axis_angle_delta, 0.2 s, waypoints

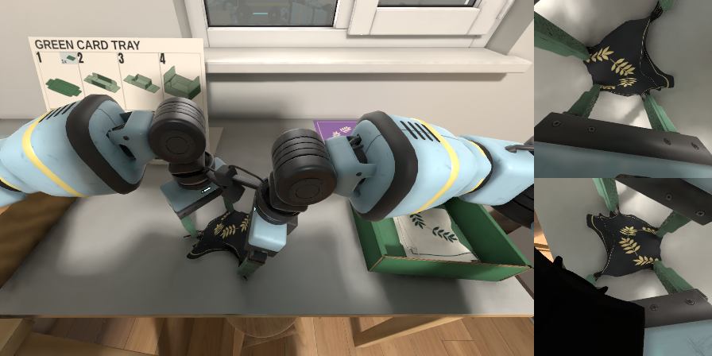R 424 32 795, 3 36 -93, 99 -10 0, 102. L 474 115 793, -2 -2 -100, -68 73 0, 78. Base. Head 0 46. Camera 238 0 1154, 70 0 -71, 0 -100 0

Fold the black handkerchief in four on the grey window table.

right position: 0.0 -0.1 -1.3; rotation: -0.95 0.00 -0.31 0.9; gripper: 10.2
left position: 0.0 0.0 -1.2; rotation: 0.18 0.98 -0.06 1.0; gripper: 7.8
base: 0.0 0.0 0.0
